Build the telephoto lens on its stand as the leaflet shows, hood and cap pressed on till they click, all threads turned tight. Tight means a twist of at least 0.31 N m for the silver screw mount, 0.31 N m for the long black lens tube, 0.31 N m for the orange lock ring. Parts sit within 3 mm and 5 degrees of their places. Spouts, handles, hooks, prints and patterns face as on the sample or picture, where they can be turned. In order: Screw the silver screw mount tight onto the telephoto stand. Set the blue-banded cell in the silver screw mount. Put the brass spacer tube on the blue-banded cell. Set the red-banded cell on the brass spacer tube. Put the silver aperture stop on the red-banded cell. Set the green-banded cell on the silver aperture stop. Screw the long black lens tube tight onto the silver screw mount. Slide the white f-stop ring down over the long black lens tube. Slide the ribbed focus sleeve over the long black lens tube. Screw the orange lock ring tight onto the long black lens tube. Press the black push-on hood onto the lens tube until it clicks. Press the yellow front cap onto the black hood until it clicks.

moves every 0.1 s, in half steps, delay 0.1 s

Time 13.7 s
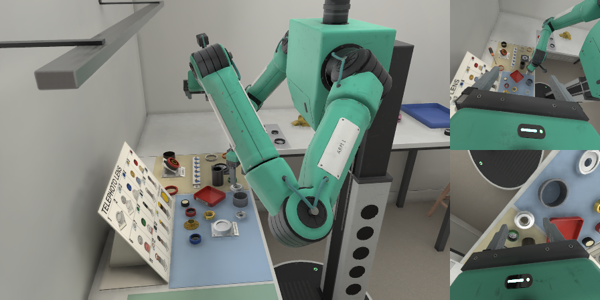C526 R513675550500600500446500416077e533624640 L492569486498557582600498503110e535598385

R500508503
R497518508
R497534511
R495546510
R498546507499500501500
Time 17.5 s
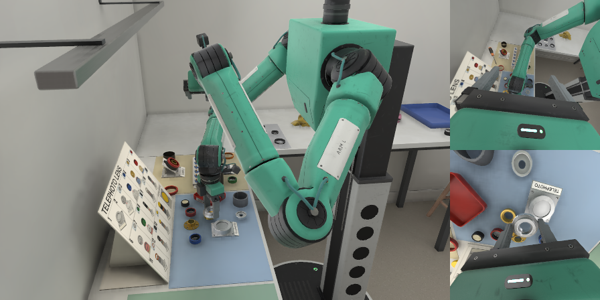C526 R487677497500600500547500412056e500619589 L492569486498557582600498503110e535598385

hold
R509500495
R517500489
R531502480
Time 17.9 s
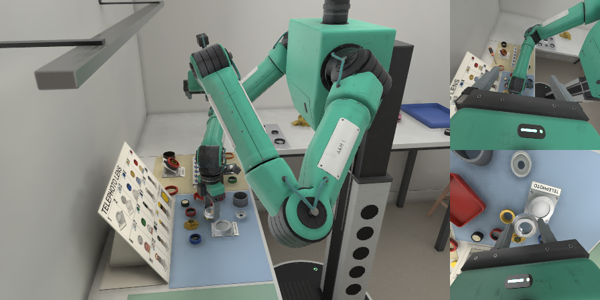C526 R488677496500600500547500412056e500619588 L492569486498557582600498503110e536598385

R539504472
R538510471
R531514477
R519514488
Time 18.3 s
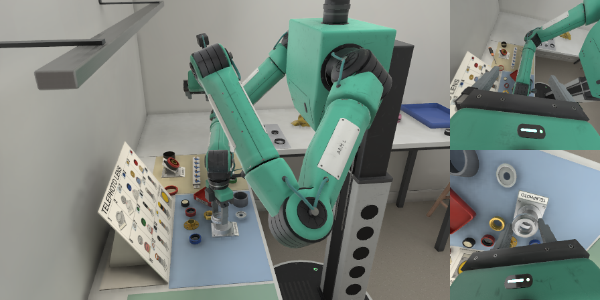C526 R495679490500600500547500412056e502621583 L492569485498557582600498503110e536598385

R509512498e510510493
R501508501
R501508501
R501506501
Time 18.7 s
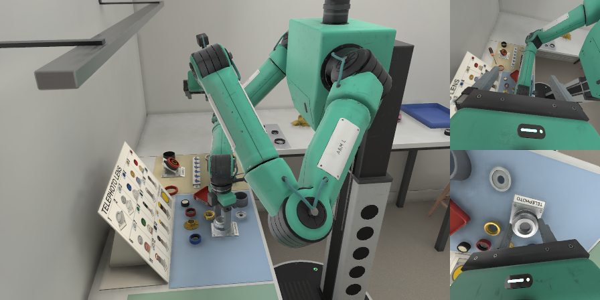C526 R496682489500600500547500412056e504623582 L492569486498557582600498503110e535598385

R501506501
R501506501
R501504501
R501502501
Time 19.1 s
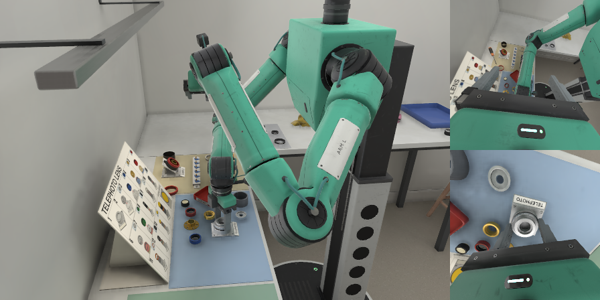C526 R496683489500600500547500412056e504623581 L492569486498557582600498503110e535598385

hold
hold
R501502501500528500500
R501502501500558500500
R501500501500584500500e540534496
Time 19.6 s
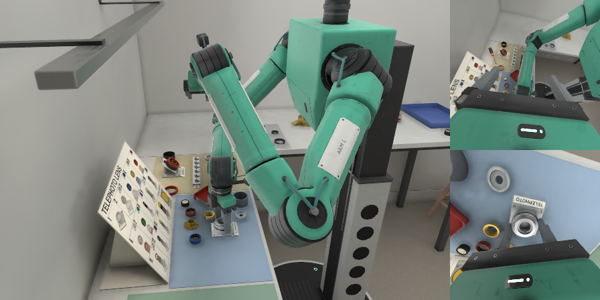C526 R496683489500600500540500409056e505624581 L492569486498557582600498503110e536598385

R501500501500600500500
R501500501500610500500e529522496
R501500501500612500500e506506497
R501498501500612500500e499500499
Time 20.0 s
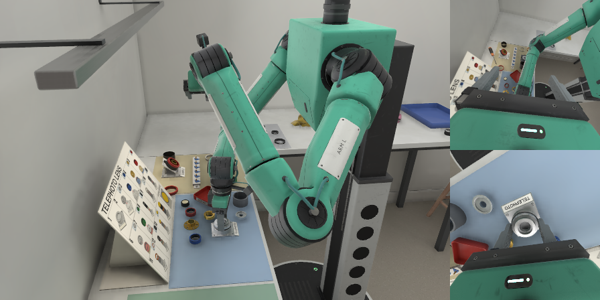C526 R496683489499600500474500404056e512630581 L492569486498557582600498503110e536598385

R501498501500612500500e494496500
R501498501500612500500e499498499
R501498501499612499500e501500499
R501498501499612499500e501500499
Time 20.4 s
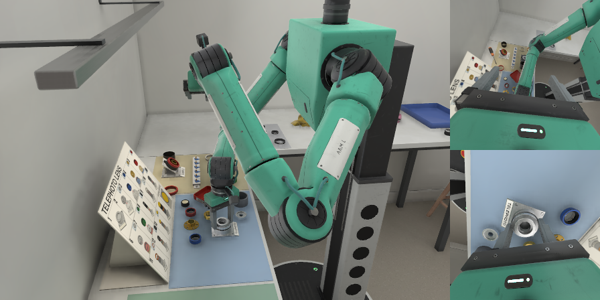C526 R496683489499600500412499453056e512630580 L492569486498557582600498503110e535598385

R501498501499610499500e499500499
R501498501500610497500e493496498
R501498501500612497500e497498497
R501498501500612497500e503500497
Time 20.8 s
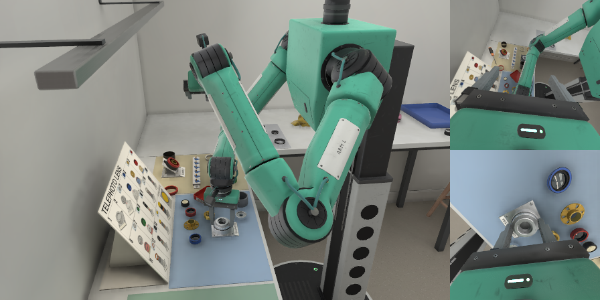C526 R496683489499600500409499541056e511630580 L492569486498557582600498503110e535598385

R503498503500612497500e501500499
R503498503500610497500e499500499
R504498502499610499500e504504499
R503498500499612499500e506504497
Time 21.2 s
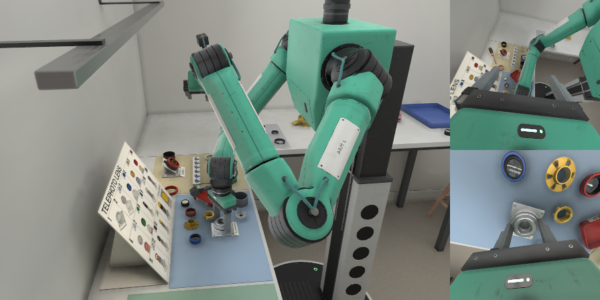C526 R496683489500600501458499591056e512630580 L492569485498557582600498503110e535598385

R503498500499612499500e501500499
R503498500499612499500e494496500
R503498500499610499500e494496500
R503498500499610499500e509506498
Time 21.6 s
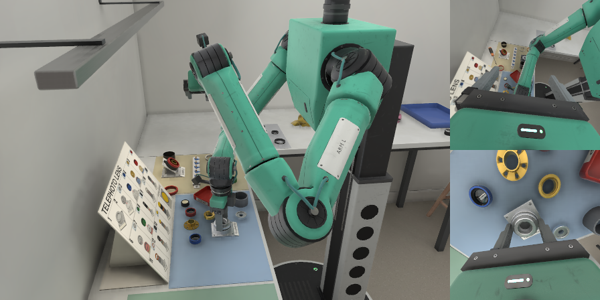C526 R496683489500600500547500588056e512630580 L492569486498557582600498503110e535598385

R503498500499612499500
R501498499499612499500
R501498499499608499500
R501498499499592499500
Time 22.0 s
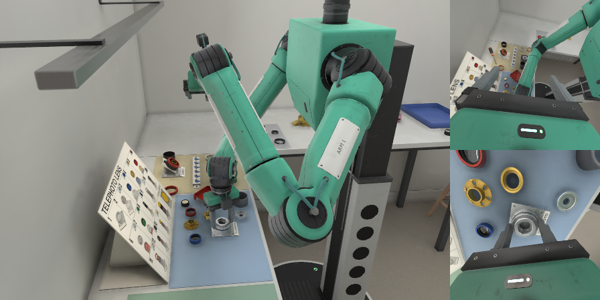C526 R496683489500600500596500527056e521636579 L492569486498557582600498503110e536598385

R501498499500574500510
R501498499500542500509
hold
hold
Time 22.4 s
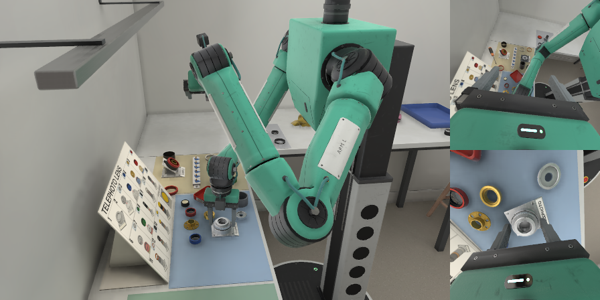C526 R496683489500600500599500484065e526639576 L492569486498557582600498503110e536598385

hold
hold
hold
hold
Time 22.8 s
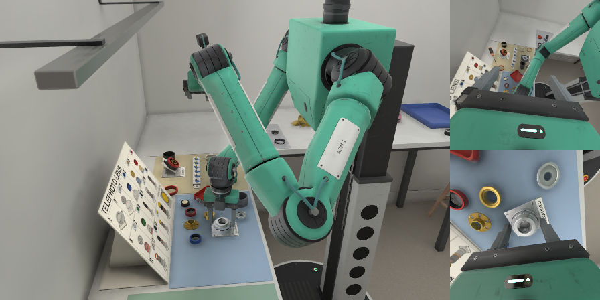C526 R496683489500600500599500484065e526639576 L492569486498557582600498503110e535598385

R501498501500476500500
R501498501500446500500
R500498503499420501500
R501498504499402501500
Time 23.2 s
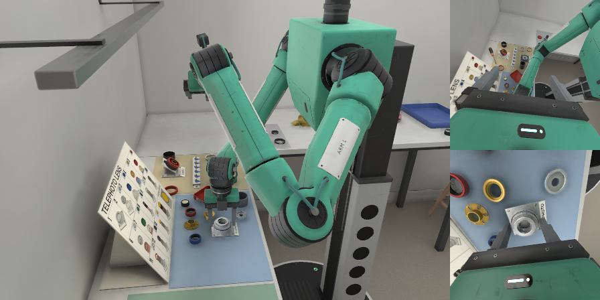C526 R496683489500600500598500518065e521636578 L492569486498557582600498503110e536598385

R503498503500394500500
R501498501500394500500
R501498501500394500500
R503498503500394500500
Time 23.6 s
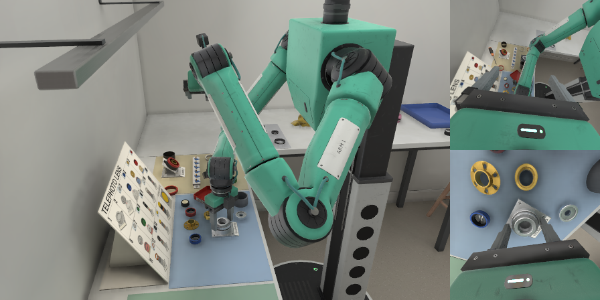C526 R496683489500600500565500576065e512630580 L492569486498557582600498503110e536598385

R503498503500394500500
R501498501499394501500
R501498501497394500500
R503498503500394500500
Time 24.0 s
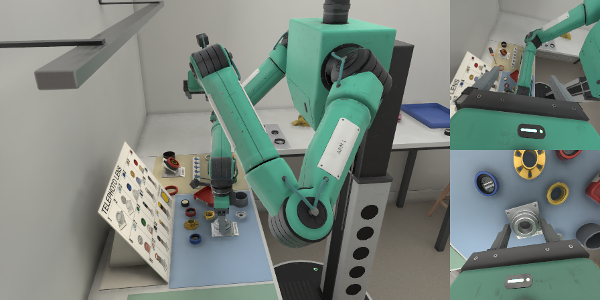C526 R496683489500600500483500599065e500620581 L492569486498557582600498503110e536598385

R503498503500394500500
R501498501500394500500
R500498503500394500500
R501498501500394500500
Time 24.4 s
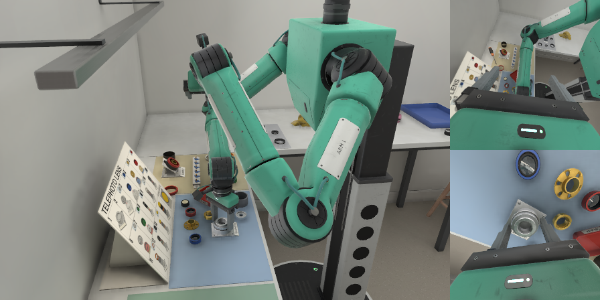C526 R496683489499600500425499566065e494613580 L492569486498557582600498503110e536598385

R501498501500394500500
R501498501500394500500
R503498503499394499500
R503498503499394499500
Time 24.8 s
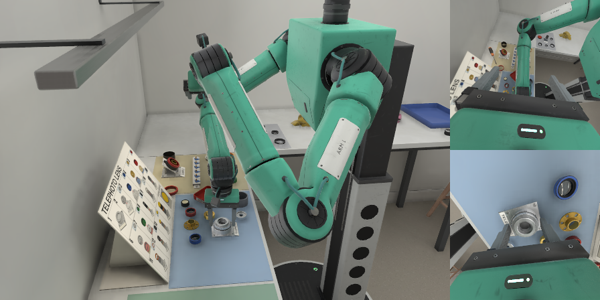C526 R496684489499600501400499494065e488604578 L492569486498557582600498503110e536598385

R501498501500394500500
R501498501500394500500
R500498503500394500500
R500498503499394501500
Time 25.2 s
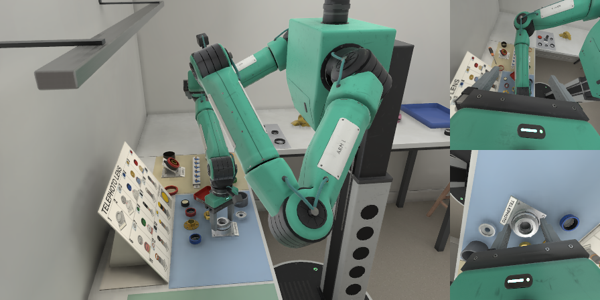C526 R496684489500600500433500426065e484596575 L492569486498557582600498503110e536598385

R503498503500394500500
R503498503500394500500
R501498501500392500500
R501498501500396500500
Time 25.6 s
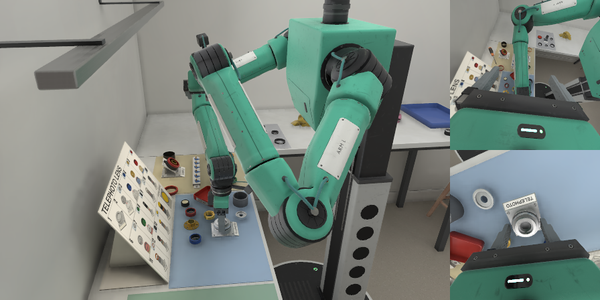C526 R496684489499600500504500400065e481588571 L492569486498557582600498503110e536598385

R501498501500412500500
R503498503500432500500
R503498503500460500500
hold
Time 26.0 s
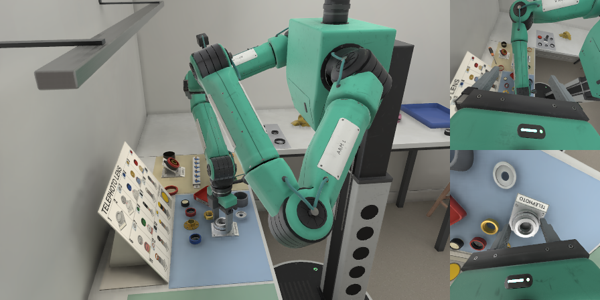C526 R496684489500600500559500419065e480583568 L492569486498557582600498503110e536598385

hold
R501498501500500500481
hold
hold
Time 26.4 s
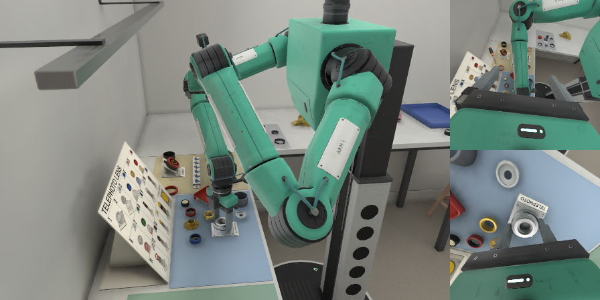C526 R496683489500600500562500421056e480582568 L492569486498557582600498503110e536598385

hold
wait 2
R500498503500528500500
R500498503500558500500
R500498503500584500500
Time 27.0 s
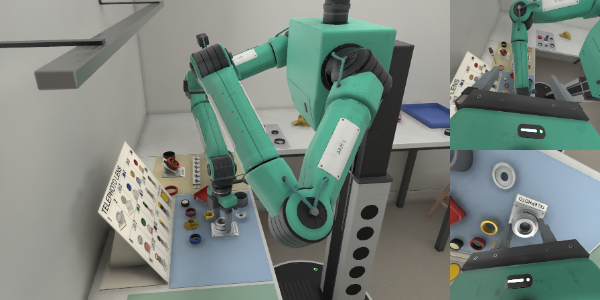C526 R496683489500600500551500414056e480583568 L492569485498557582600498503110e536598385

R500498503500602500500
R500498503500610500500
R500498503500612500500
R500498503500612500500
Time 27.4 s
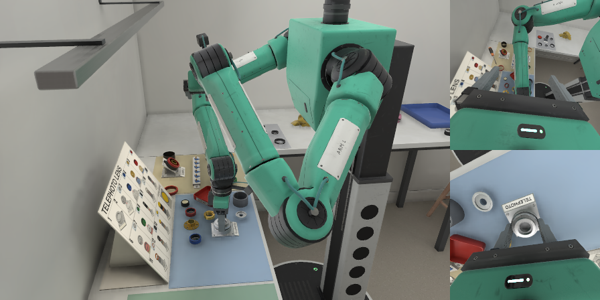C526 R496683489499600500480500402056e481589571 L492569485498557582600498503110e535598385

R501498504500612500500
R501498504500612500500
R501498504500612500500
R501498504499612499500
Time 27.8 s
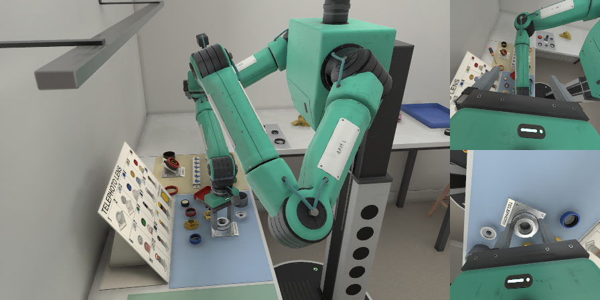C526 R496684489499600500415499447056e485597575 L492569485498557582600498503110e535598385

R501498504499612499500
R501498504500612500500
R501498504501612499500
R503498503500612497500
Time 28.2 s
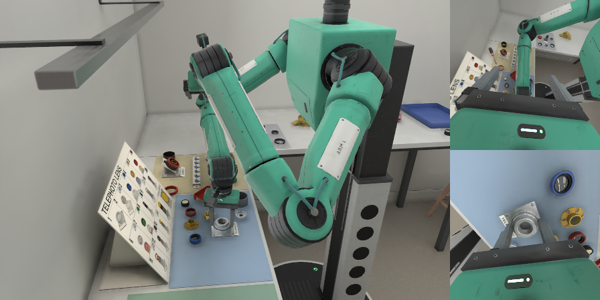C526 R496684489499600500403499525056e489605578 L492569485498557582600498503110e535598385

R504498504500610497500
R503498503500610497500
R503498503499612499500
R504498502499612499500
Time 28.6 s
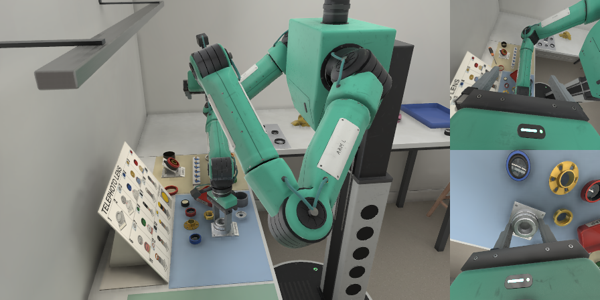C526 R496684489499600501461499592056e497616581 L492569486498557582600498503110e535598385

R504498502499612499500
R504498502499610499500
R504496502499610499500
R503496500499612499500
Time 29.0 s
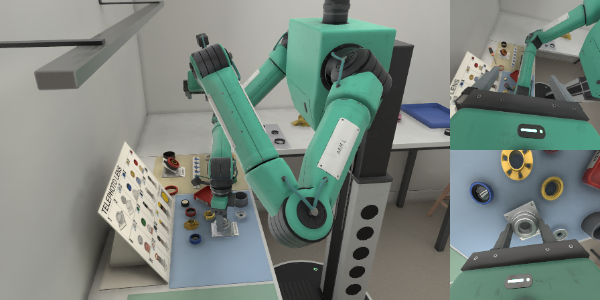C526 R496684489499600501540499592056e506625581 L492569486498557582600498503110e536598385

R503496500499612499500
R503496500497610500500
R503496500497608500500
R501496499497594500500
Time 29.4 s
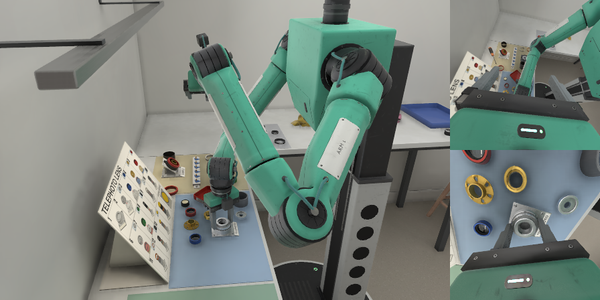C526 R496684489500600501590500544056e514632580 L492569486498557582600498503110e536598385

R501496499497572500510
R501496499497540500509
hold
R503498500500502500500
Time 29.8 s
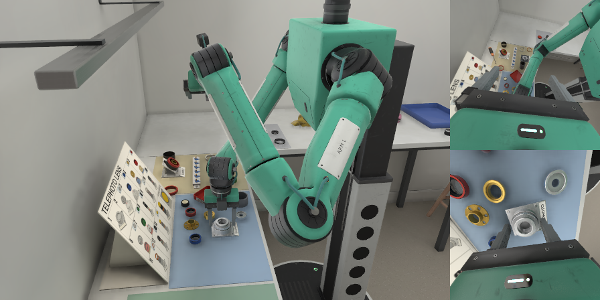C526 R496684489500600500600500501066e522637578 L492569486498557582600498503110e536598385

hold
hold
hold
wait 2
R501498501499472501500
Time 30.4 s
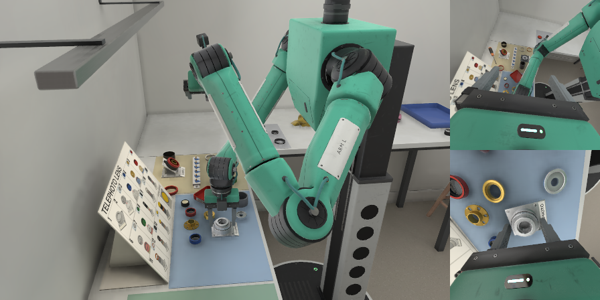C526 R496684489500600500600500501065e522637578 L492569486498557582600498503110e536598385

R501498501499442501500
R500498503500416500500
R501498504500398500500
R500498503500388500500
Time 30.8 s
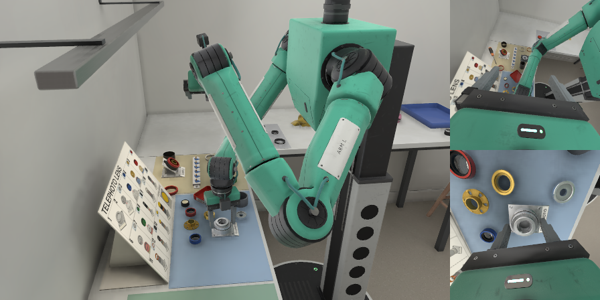C526 R496684489500600500593500537065e517634579 L492569486498557582600498503110e536598385

R501498501499386501500
R503498503500388500500
R503498503500388500500
R501498501500388500500
